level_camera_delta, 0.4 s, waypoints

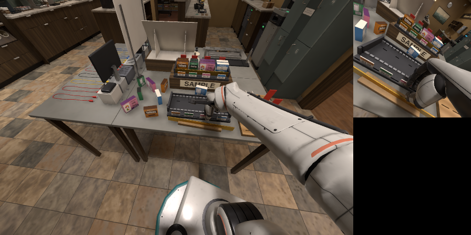R 178 511 433, 0 100 2, 21 -2 98, 17, tips 21 47 177, 33 86 179, 8 86 178, -14 57 94, -31 56 84. Base. Camera 582, 0 77 63, 100 0 0

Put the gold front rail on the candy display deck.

R460513489497501499500t500500500i500500500m500500500l500500500 B500500500
